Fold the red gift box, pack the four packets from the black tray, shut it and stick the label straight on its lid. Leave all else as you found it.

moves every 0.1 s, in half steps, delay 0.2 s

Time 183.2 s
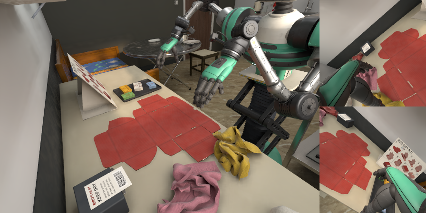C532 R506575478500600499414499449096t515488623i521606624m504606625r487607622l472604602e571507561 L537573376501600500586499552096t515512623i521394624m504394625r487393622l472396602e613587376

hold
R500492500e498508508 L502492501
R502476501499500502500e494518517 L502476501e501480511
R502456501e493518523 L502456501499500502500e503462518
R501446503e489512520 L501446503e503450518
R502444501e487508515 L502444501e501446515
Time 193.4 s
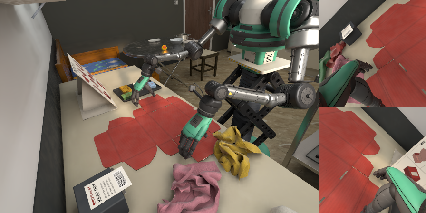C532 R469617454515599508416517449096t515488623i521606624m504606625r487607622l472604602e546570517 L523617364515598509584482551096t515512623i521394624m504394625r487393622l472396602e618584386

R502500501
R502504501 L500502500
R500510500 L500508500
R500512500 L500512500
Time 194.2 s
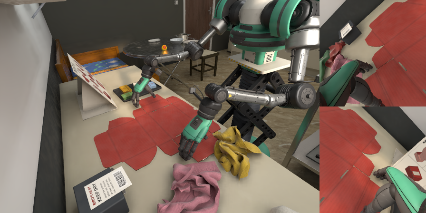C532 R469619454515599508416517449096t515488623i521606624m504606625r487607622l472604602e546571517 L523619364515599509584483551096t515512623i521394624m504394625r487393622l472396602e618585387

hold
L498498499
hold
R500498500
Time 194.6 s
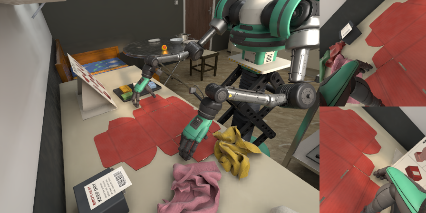C532 R469619454514599508416517449096t515488623i521606624m504606625r487607622l472604602e547571517 L523619364514599509584483551096t515512623i521394624m504394625r487393622l472396602e619585387

hold
R500502500 L500502500
R500506500 L500506500
R500510500 L500510500
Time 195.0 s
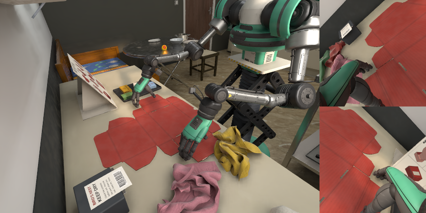C532 R469619454515599508416517449096t515488623i521606624m504606625r487607622l472604602e547571517 L523619364515598509584483551096t515512623i521394624m504394625r487393622l472396602e618585387

R500498500 L502498501
hold
hold
hold
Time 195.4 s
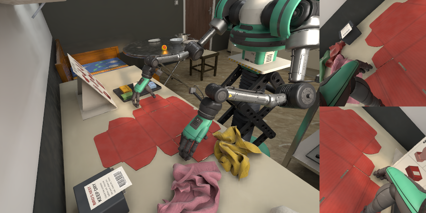C532 R469619454514599508416517449096t515488623i521606624m504606625r487607622l472604602e547571517 L523619364514599509584483551096t515512623i521394624m504394625r487393622l472396602e618585387

L500500500
hold
hold
R500502500 L500502500
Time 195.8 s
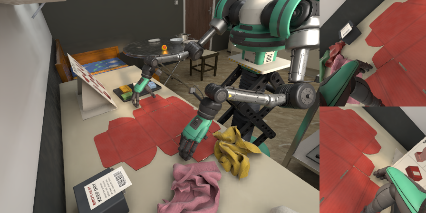C532 R469619454515599508416517449096t515488623i521606624m504606625r487607622l472604602e546571517 L523619364515599509584483551096t515512623i521394624m504394625r487393622l472396602e618585387

R500504500
R502504501 L502504501
R508504506 L504504509
R518506514 L511504522
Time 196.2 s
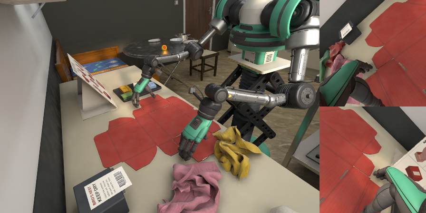C532 R469619454514599508416517449096t515488623i521606624m504606625r487607622l472604602e547571517 L523619364514599509584483551096t515512623i521394624m504394625r487393622l472396602e618585387

R522504523503502499500 L514504534
R522504532 L513504540
R515504537m500497501 L508504542
R508504538m500497501 L505504543m501502501
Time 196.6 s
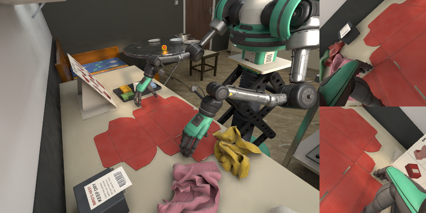C532 R472619457514599509415516450096t515488623i521606624m504608625r487607622l472604602e549574520 L525619368514599508584484551096t515512623i521394624m504392625r487393622l472396602e621586388

R510504534m500497501 L511504539m501503501
R518504531m499497501 L523504534
R526504529502498496500m499497501 L530504529502500496500
R529504526 L534504526
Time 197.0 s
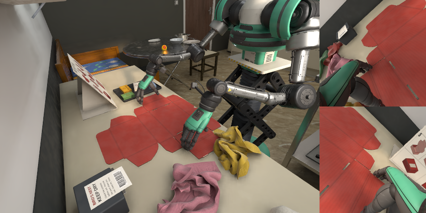C532 R474619464513599509415516450096t515488623i521606624m505608625r487607622l472604602e551577527 L527619376514599508584484551096t515512623i521394624m504392625r487393622l472396602e623588391

R532504525m500496501 L535504524m500504501
R533506524m500496501 L535504524502498496500i500501500
R527506518 L528504519m500505501
hold
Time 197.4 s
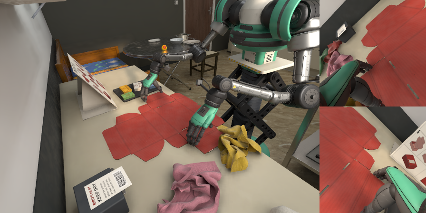C532 R480619469513599509416516449096t515488623i521606624m504607625r487607622l472604602e555580533 L534619381514599508584484551096t515512623i521394624m504392625r487393622l472396602e629589393

R504504505
Li500501501
L502504501501500498500
hold
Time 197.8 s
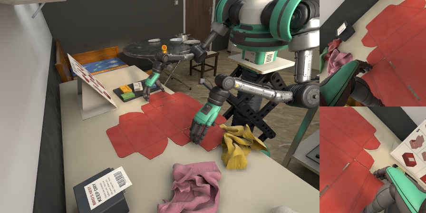C532 R482619471514599509416516449096t515488623i521606624m504607625r487607622l472604602e557582536 L536619383514599508584483552096t515512623i521395624m504394625r487393622l472396602e632589394

Li500499500
hold
Lm499503501
hold
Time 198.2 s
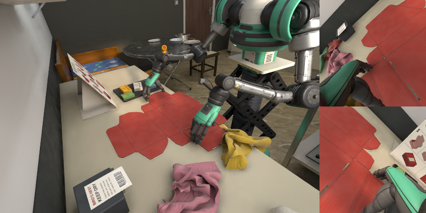C532 R482619471514599509416516449096t515488623i521606624m504607625r487607622l472604602e557581536 L536619383514599508584484552096t515512623i521395624m504394625r487393622l472396602e632589394

hold
Rm499496500
hold
Li500498499
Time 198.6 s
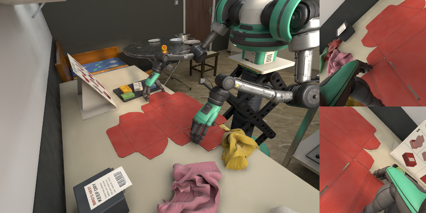C532 R482619471514599509416516449096t515488623i521606624m504607625r487607622l472604602e557581536 L536619383514599508584484552096t515512623i521395625m504394625r487393622l472396602e632589394

Lm500502501
Rm500498501
Li501496499
hold
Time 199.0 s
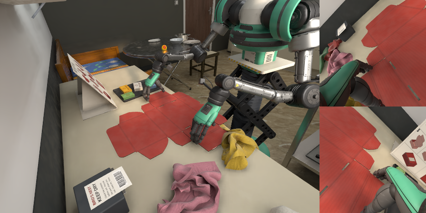C532 R482619471514599509416517449096t515488623i521606624m504605625r487607622l472604602e557581536 L536619383514599508584484552096t515512623i521396625m504394626r487393622l472396602e632589394

Rm500499501
hold
R502506501500498500500 L502494496501502498500t500496501i499508502m500501500r500504500l500503502
R502508501495498504500 L507460490502512501500t500491502i499510502m500500499r500510500l500507504
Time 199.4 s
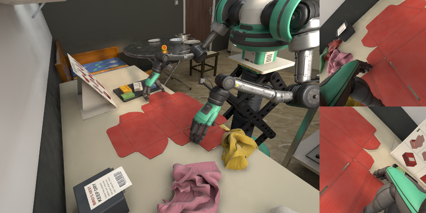C532 R482619471514599509416517449096t515488623i521606624m504605625r487607622l472604602e557581536 L536619383514599508584484552096t515512623i522393624m504394626r487393622l472396602e632589394

R504510500493500510500m500500501 L517430480501524503500t500492501i499509501r500512500l500509504
R506510501491500513500 L535436471500540504500t500494500i500505500m500499500r500505500l500504502
R506510501490500515500m501502500 L550458465499550506500t500496500i500504500r500503500l500502501
R505510503490500515500 L554470460500556509500t500499500i500501500m500502500r500501500
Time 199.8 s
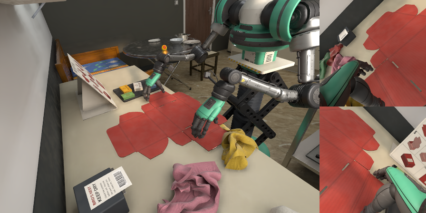C532 R482620471509599506415511448096t515488623i521606624m503604626r487607622l472604602e559583538 L538612381514599507588484544091t515504625i521403626m504394625r488403622l472403606e633588390

R504508502491498513500m501502500 L554472460499556511500t500490501i500505500m500506500
R502504501m500501500 L555474463500556509500t500498500i500501500m500503500r500501500
L554478469500556509500m500505500
Rm500500499 L552488477501556507500m500505500
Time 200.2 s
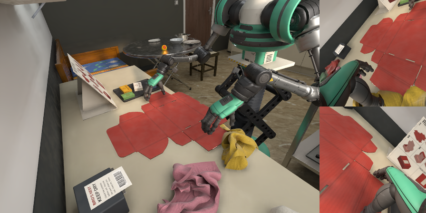C532 R483621471498600499415497447096t515487623i521606624m504607626r487607622l472604602e565586542 L550603372508600501600492503079t515497625i521408626m504398625r488405622l472405607e646581383

L553500484502554505500m500505500
L553506489504554506500t500501500m500505500e526490502
L549508492504552505500t500492500i500504500m500502500e519492503
Rt500501500 L544508493503546504500t500501500i500499500m500502500
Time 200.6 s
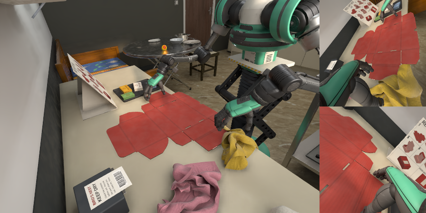C532 R483621471498600499415497447096t515487623i521606624m504607625r487607622l472604602e565586542 L561601368503600499593497464079t515499625i521407626m504403625r488406622l472405607e656576381

L534508495501536503500i500499500m500502500
L519506498500520500500
Rt500502501
hold
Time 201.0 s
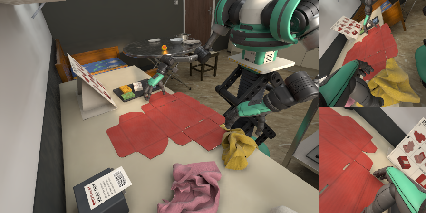C532 R483621471498600499415498447096t515487623i521606624m504607625r487607622l472604602e565585542 L569603367499600501579501439077t515498625i521407626m504406625r488406622l472405607e659575381

hold
L494526504t500497500i500503500m500504500r500504500l501503501
L489550503t500498500i500501500m500501500
L489564503t500490500i500504500m500503500
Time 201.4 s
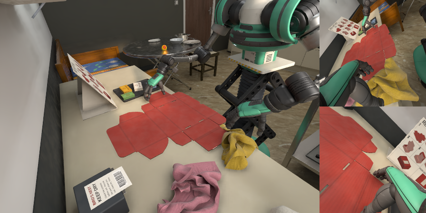C532 R483621471498600499415498447096t515487623i521606624m504607625r487607622l472604602e565585542 L569603367500600500577500437078t515500625i521407626m504407625r488406622l472405607e659574381

L494562504t500501500i500499500m500501500
L498556504t500494500i500504500m500503500
L500544500t500502500i500501500m500501500l500501501
L500526500l500501500
